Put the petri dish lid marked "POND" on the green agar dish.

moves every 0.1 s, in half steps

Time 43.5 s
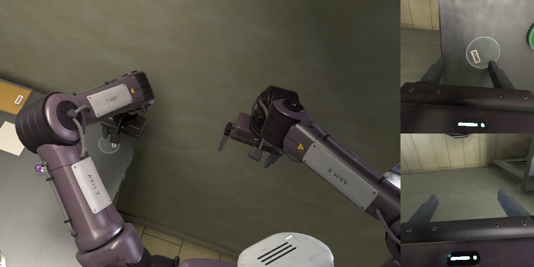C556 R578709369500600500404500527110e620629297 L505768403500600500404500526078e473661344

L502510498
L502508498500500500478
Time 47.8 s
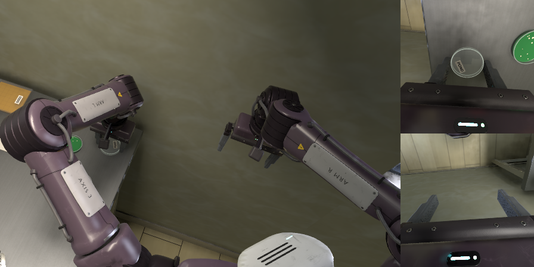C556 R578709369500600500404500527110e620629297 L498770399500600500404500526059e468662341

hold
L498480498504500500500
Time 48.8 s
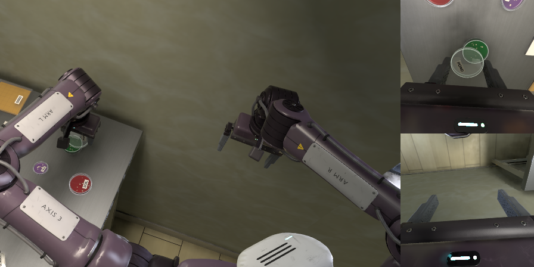C556 R578709369500600500404500527110e620629297 L475760396503599512403500526059e451666321

L469512493
L484510495
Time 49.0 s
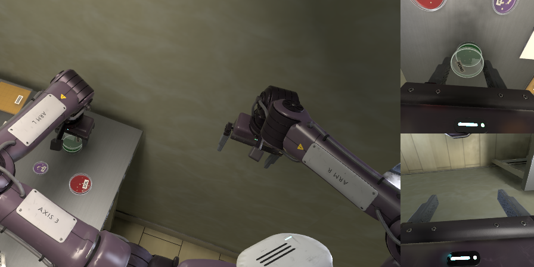C556 R578709368500600500404500527110e620629297 L472761396503599512403500526059e449667320

L496508496
hold
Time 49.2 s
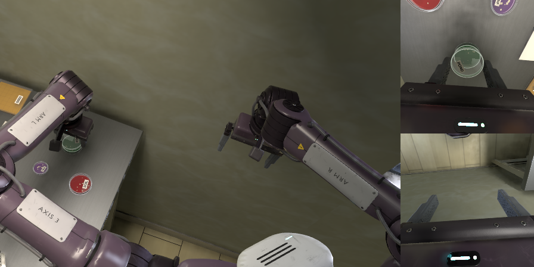C556 R578709369500600500404500527110e620629297 L472762396503599512403500526059e449668320

L502500496
hold
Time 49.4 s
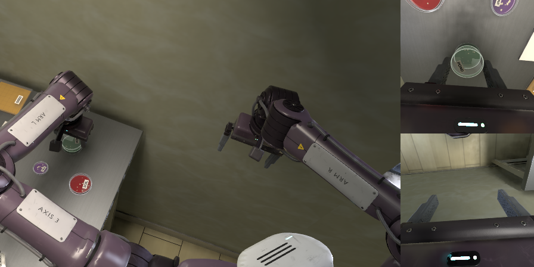C556 R578709369500600500404500527110e620629297 L472762395503599512403500526059e449668320

L502498498
hold
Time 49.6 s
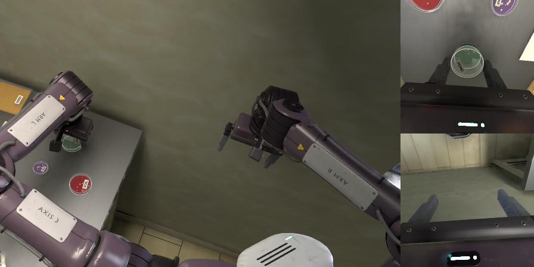C556 R578709368500600500404500527110e620629297 L472762396503599512403500526059e449668320

L502498498
L502508496
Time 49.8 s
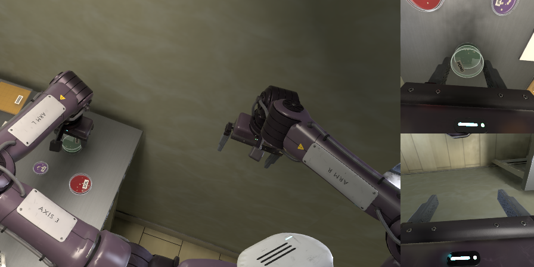C556 R578709369500600500404500527110e620629297 L472762396503599512403500526059e449668320

L502518496
L502518498
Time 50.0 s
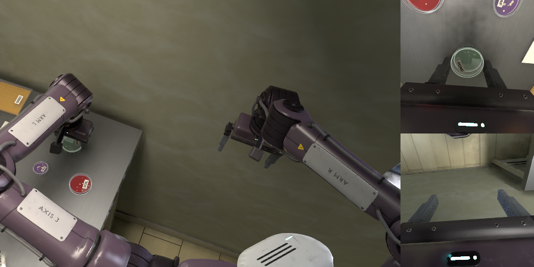C556 R578709368500600500404500527110e620629297 L472765395503599512403500526059e449669320

L500512500
L500508500
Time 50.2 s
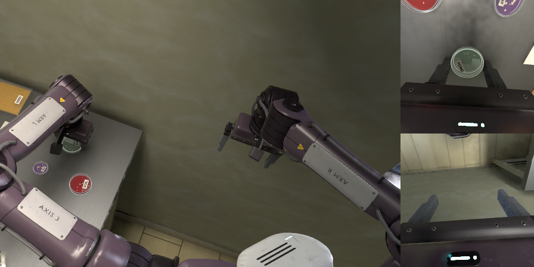C556 R578709369500600500404500527110e620629297 L472767396503599511403500526059e449669321

L502504500498500500500
L500502498492500501500
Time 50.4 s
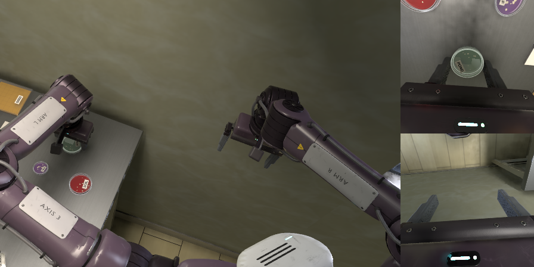C556 R578709368500600500404500527110e620629297 L472767396503599510403500526059e450669322

L500502498488500503500
L502504498486500505500
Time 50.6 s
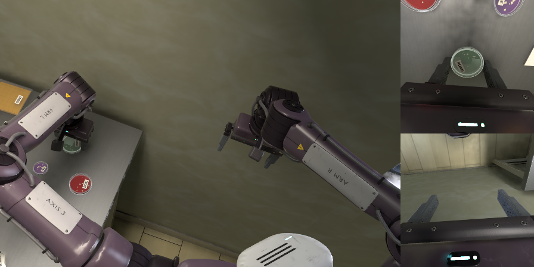C556 R578709368500600500404500527110e620629297 L472768396501600505403500526059e452667325

L502504496488500503500
L502502496492500501500
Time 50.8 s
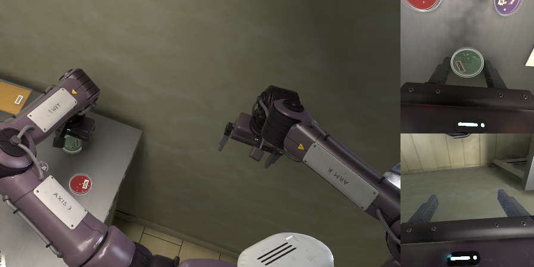C556 R578709369500600500404500527110e620629297 L472768396500600501403500526059e455666329

hold
hold
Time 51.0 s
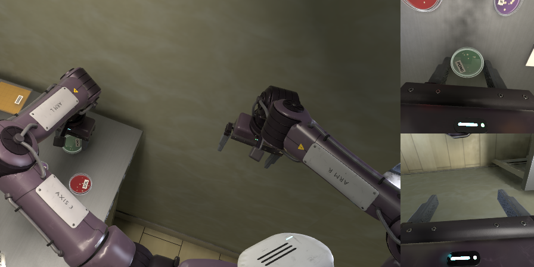C556 R578709368500600500404500527110e620629297 L472768396500600500403500526059e456665330

hold
L500500496500500500519
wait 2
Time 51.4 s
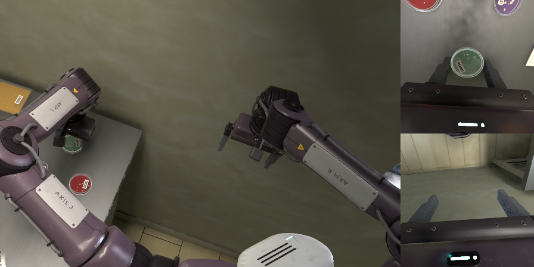C556 R578709368500600500404500527110e620629297 L472768396500600500403500526059e456665330

hold
hold
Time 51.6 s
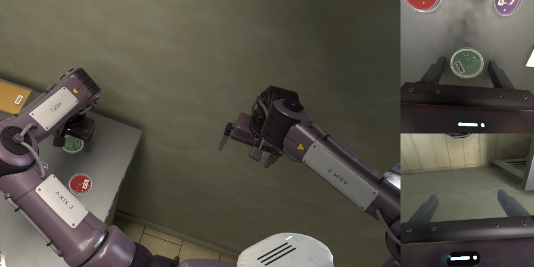C556 R578709369500600500404500527110e620629297 L472768396500600500403500526078e456666330

hold
L502492496
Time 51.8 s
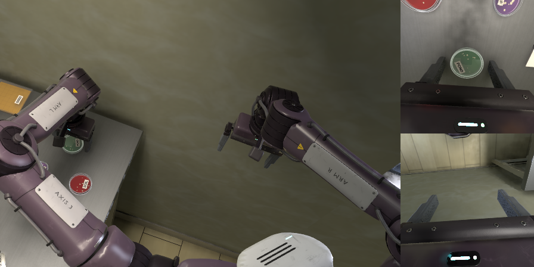C556 R578709369500600500404500527110e620629297 L472768396500600500403500526078e456666330

L502468496
L499442492
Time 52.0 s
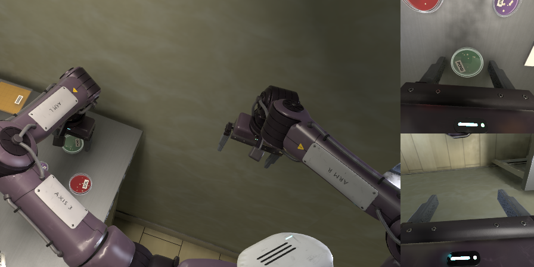C556 R578709369500600500404500527110e620629297 L472767396500600500403500526078e456665329

L499416484
L496402474e503460464
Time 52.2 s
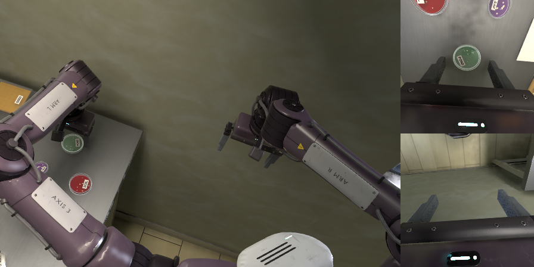C556 R578709369500600500404500527110e620629297 L472757395500600500403500526078e455662325

L493404466e513446459
L493418464e519444460
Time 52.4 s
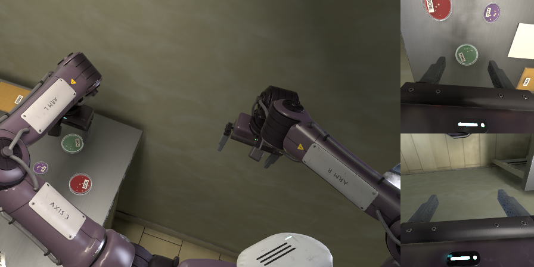C556 R578709368500600500404500527110e620630297 L471747391500600500403500526078e456656320

L496452476e514464479
L499484490
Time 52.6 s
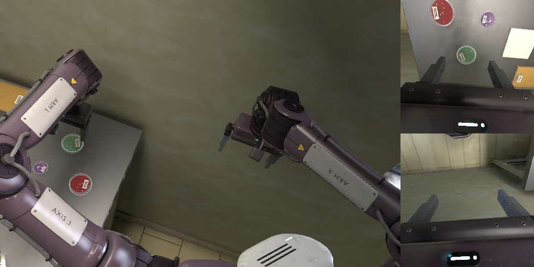C556 R578709368500600500404500527110e620629297 L470741389500600501403500526078e457652316

hold
hold
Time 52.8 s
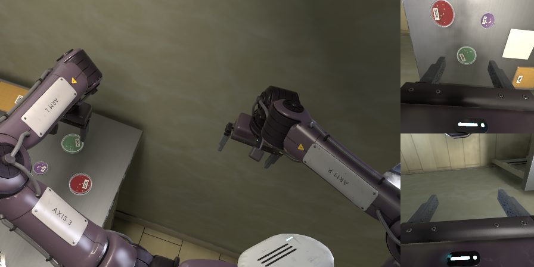C556 R578709369500600500404500527110e620629297 L470741389500600500403500526078e457652316

hold
hold
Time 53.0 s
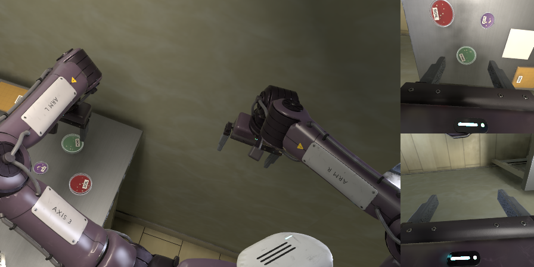C556 R578709369500600500404500527110e620629297 L470741389500600500403500526078e457652316

hold
L500498498
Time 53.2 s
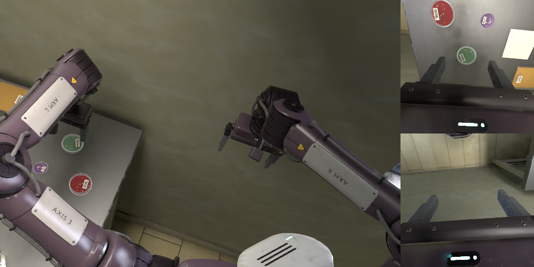C556 R578709368500600500404500527110e620629297 L470741388500600500403500526078e457652316

hold
hold
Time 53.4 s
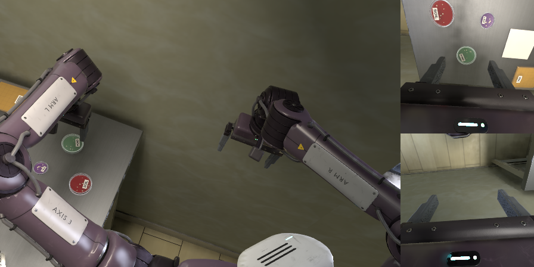C556 R578709369500600500404500527110e620629297 L470741389500600500403500526078e457652316

hold
hold
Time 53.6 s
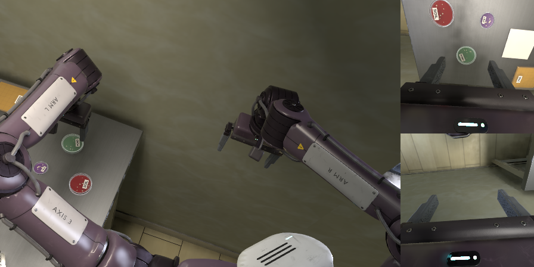C556 R578709369500600500404500527110e620629297 L470741389500600500403500526078e457652316

hold
hold
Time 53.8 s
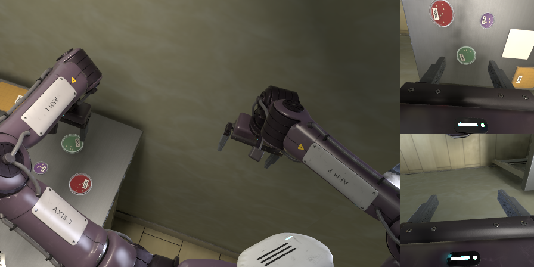C556 R578709368500600500404500527110e620629297 L470741389500600500403500526078e457652316

hold
hold
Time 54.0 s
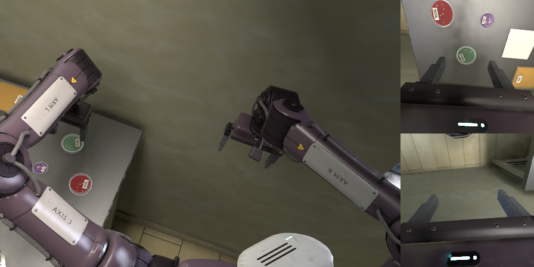C556 R578709368500600500404500527110e620629297 L470741389500600500403500526078e457652316

done
